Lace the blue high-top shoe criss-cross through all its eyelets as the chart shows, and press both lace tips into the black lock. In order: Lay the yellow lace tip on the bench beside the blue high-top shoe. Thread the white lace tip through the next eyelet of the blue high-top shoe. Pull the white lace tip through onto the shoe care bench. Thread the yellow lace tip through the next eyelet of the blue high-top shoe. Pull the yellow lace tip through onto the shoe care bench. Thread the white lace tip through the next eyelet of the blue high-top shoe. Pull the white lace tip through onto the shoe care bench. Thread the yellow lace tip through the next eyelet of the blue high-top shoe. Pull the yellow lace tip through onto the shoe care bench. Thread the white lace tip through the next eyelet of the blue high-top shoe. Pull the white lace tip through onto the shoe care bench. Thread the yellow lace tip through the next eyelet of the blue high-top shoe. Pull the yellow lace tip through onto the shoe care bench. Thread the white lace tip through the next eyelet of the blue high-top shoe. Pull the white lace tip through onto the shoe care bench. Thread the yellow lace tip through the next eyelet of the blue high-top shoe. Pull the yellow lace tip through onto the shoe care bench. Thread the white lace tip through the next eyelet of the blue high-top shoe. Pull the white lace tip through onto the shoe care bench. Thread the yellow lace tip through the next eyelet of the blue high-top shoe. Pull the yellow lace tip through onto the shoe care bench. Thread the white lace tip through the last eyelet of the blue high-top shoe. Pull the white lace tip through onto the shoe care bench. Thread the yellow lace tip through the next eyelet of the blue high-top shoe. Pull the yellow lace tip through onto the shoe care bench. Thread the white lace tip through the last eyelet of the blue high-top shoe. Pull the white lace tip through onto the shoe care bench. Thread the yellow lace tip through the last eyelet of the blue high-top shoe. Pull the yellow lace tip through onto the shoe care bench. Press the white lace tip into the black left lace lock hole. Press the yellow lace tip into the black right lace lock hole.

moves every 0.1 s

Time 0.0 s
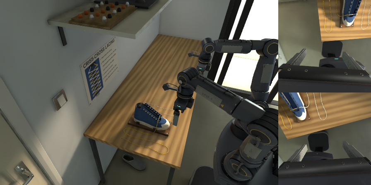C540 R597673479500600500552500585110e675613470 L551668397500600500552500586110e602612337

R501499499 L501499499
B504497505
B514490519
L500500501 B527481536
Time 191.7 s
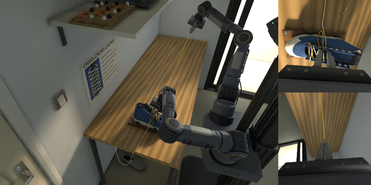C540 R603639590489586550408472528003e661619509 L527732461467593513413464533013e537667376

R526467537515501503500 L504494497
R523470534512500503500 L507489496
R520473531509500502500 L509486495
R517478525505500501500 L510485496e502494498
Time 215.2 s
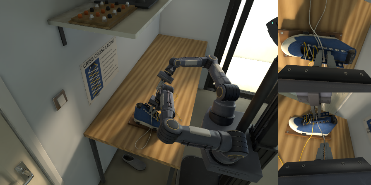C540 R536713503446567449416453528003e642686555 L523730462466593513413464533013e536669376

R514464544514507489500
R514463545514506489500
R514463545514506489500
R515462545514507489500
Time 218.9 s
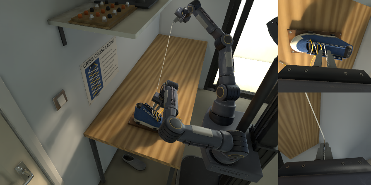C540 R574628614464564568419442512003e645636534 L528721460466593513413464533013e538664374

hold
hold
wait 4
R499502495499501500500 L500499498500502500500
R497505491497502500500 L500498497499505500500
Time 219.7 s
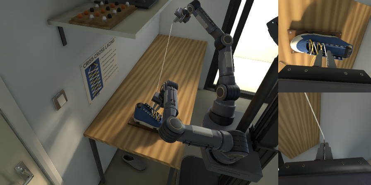C540 R573629613465565567419442514003e645636534 L528721459467593513413464535013e538664374

R493511484494503499500 L499498494498509499500
R489516478490505498500e486504501 L498497492497513499500
R485523471487507497500e480505502 L497496490497516499500
R482528466484508497500 L497496489496518499500
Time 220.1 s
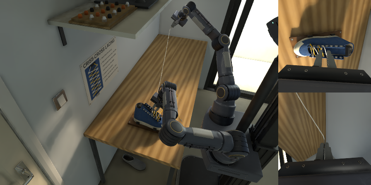C540 R568637604472575559420447528003e640636534 L527720457471594515421467552013e538664370

R481530462483508497500 L497496488496519499500
R480531461482508497500 L497496488496519499500e500505487
R480531461482509497500 L497495488496519499500e500505488
R480529462483509497500 L497496488496519498500e500505490
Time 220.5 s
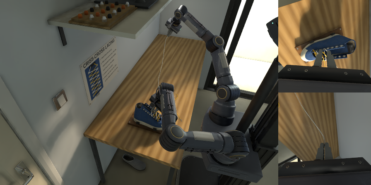C540 R559650589481589542423460550003e631639534 L526719452477596517438472574013e538665365

R480530461483509497500 L497495488496519499500e500504490
R480530461483508497500 L497497488496518499500
R480529462482509497500 L497496488496518499500
R479529461483510497500e475508496 L497496488495519499500
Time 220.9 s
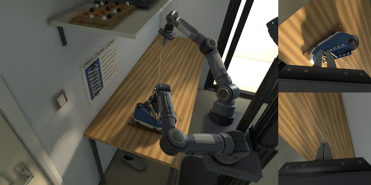C540 R550663574489597521429478567003e621643535 L524717448483597517460478589013e538667360

R479528465486511498500e480505495 L497496488495519499500
R479529468488513499500 L497496488495520498500
R479529473491515499500 L497496487496519498500
R478529477493517499500 L497496488496519499500e499506496
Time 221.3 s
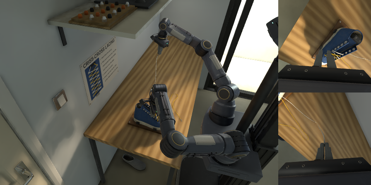C540 R541675562494600507443490582003e614646534 L522716443489598514485484598013e538667358

R478528479495518500500 L497496487496519499500
R478528481497519500500 L497496488495520499500
R479528482498520500500 L497495488495519499500
R478527482498520500500 L497495488496518499500
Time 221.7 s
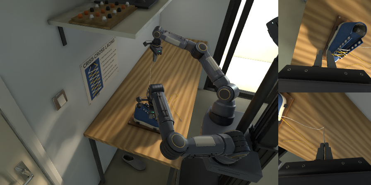C540 R531687555496600504468495595003e607651533 L521714438494599510512491599013e538668357

R478527482497519501500 L497496487496519499500e499505498
R477526484498518502500 L497496487496519499500
R474528485498518503500 L497496487495519499500
R471526487499518505500e481518496 L497496488496518499500e502493500
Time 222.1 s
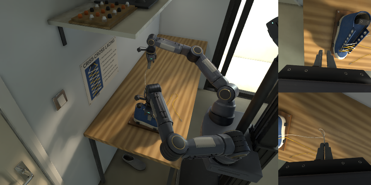C540 R521698549494600502493497600003e600657532 L519713433498600505538496593013e539669355

R468526488500518507500 L497497489496518499500e504489499
R466527489501518509500 L496497490497519500529
R464528490501517510500 L496498492499518503500
R466527490501516510500 L497501496502517505500
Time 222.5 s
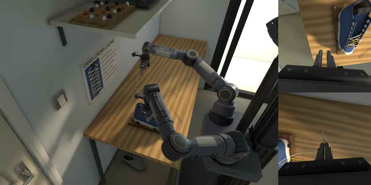C540 R506710545483598506519497598003e594663530 L517712430497600503560499580015e540666354

R468529487501515508500 L498504500506516507500
R471531484501513506500 L498505503508515508500
R475536479500509504500 L497506503509514509500e501515483
R480539476499506502500 L498506504509515509500
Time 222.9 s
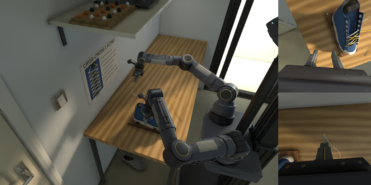C540 R495724538478597510535499594003e587670526 L516715431488598516576499565042e541669348

R486543472e484525492 L499506505509515509500
R490544469498502499500 L499505505509515509500
R497541470497503499500 L499505504509514509500
R503540470497505500500 L499505504510514509500
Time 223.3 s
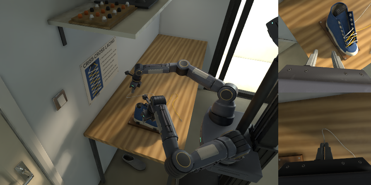C540 R491742526479598508539501592003e582679523 L515717433480593531588502548042e542675340

R512535474498508501500 L499505505509514509500
R520532474498509502500 L499505505509515509500e504524484
R526523478498509502500e514502516 L499504505509515509500e503527485
R529518480499508502500e515499516 L500505505510515509500
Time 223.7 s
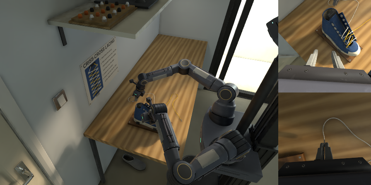C540 R499754516478597508550504586003e586680528 L514719435478585548595509529042e544684334

R531513481499506501500e515496514 L500505505510515509500
R532510483e514493512 L500504505509514509500
R529507486e512494510 L500504505509514509500
R524505489 L501504505509515509500
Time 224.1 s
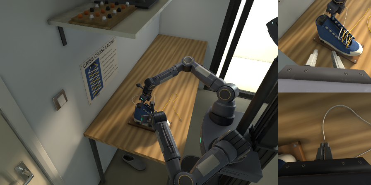C540 R510758509477597509553505585003e592678534 L514721438479575563598519510042e547695328

R516503492 L500505504509515509500
R511501495 L501505504510515510500
R505500498500501500500 L501505504510514510500
R502499499 L501504504509514509500
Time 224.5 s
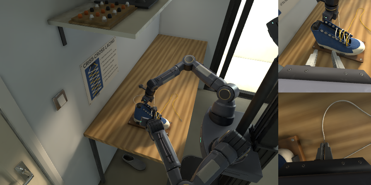C540 R514759507477597509554505584003e594676535 L514724439485563576595531493042e550707325

L501504505509515509500
L501504504509515509500e508534504
L502504504509514509500e508534506
L502504504509514509500
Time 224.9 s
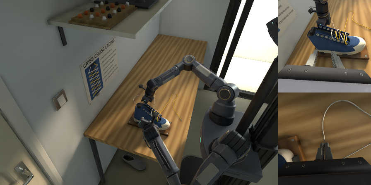C540 R514759507477597509554505584003e594676535 L514726441494551586587544479042e554720326

L503506505508514509500
L504507507508513508500
L505508509506509506500
L505509511504506504500
